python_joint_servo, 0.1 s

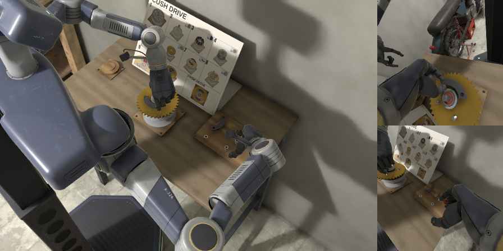R joints 87 81 -99 90 121 -58 -28, 430 -322 163, -19 38 -91, 89 45 0, 35, tips 15 12 125, 15 81 126, 7 43 74, -10 40 66, -21 39 60. L joints 25 76 -95 86 111 -66 -68, 383 -15 124, -2 -1 -100, 51 86 -2, 4, tips 15 -33 125, 18 -59 125, 6 -45 63, -10 -42 56, -22 -42 51. Torso joints 661. Base. Camera -115 -685 1226, 39 40 -83, 72 -69 0
right.servo_j([1.514, 1.418, -1.727, 1.576, 2.109, -1.004, -0.496])
right.gripper.move(0.035)
right.move_thumb(0.015, 0.012, 0.125)
right.move_index(0.015, 0.081, 0.126)
right.move_middle(0.007, 0.043, 0.074)
right.move_ring(-0.010, 0.040, 0.066)
right.move_little(-0.021, 0.039, 0.060)
left.servo_j([0.439, 1.318, -1.667, 1.506, 1.935, -1.159, -1.179])
left.gripper.move(0.004)
left.move_thumb(0.015, -0.033, 0.125)
left.move_index(0.018, -0.059, 0.125)
left.move_middle(0.006, -0.045, 0.063)
left.move_ring(-0.010, -0.042, 0.056)
left.move_little(-0.022, -0.042, 0.051)
torso.move(0.661)
base.move(0.000, 0.000, 0.000)

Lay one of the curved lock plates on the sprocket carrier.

right.servo_j([1.514, 1.416, -1.728, 1.575, 2.108, -1.002, -0.497])
left.servo_j([0.439, 1.321, -1.679, 1.505, 1.940, -1.148, -1.186])
left.gripper.move(0.000)
left.move_thumb(0.019, -0.058, 0.115)
left.move_index(0.021, -0.034, 0.113)
left.move_ring(-0.011, -0.042, 0.057)
torso.move(0.662)
